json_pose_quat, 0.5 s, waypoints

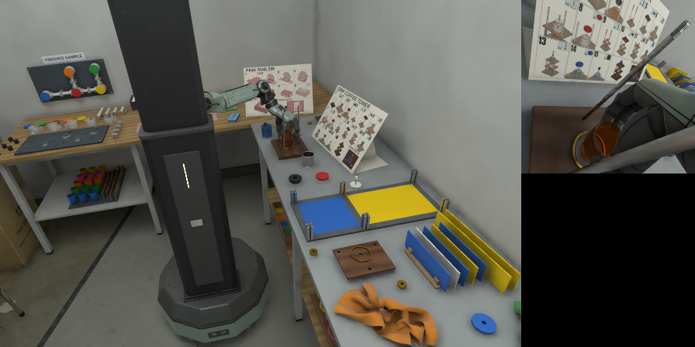R 233 -486 88, -2 1 -100, -62 -78 0, 51, tips 20 20 149, 31 89 150, 8 90 150, -13 52 67. Base. Camera -1309 -132 885, 83 -11 -54, -17 -98 -7
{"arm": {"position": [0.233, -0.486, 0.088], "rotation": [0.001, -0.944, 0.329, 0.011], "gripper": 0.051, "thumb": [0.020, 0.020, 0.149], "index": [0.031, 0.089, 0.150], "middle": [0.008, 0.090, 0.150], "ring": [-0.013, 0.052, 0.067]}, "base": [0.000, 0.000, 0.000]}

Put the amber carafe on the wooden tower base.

{"arm": {"rotation": [-0.001, -0.945, 0.328, 0.011], "gripper": 0.053, "thumb": [0.020, 0.019, 0.149], "index": [0.031, 0.090, 0.150], "middle": [0.008, 0.091, 0.150], "ring": [-0.013, 0.051, 0.068]}, "base": [0.000, 0.000, -0.001]}
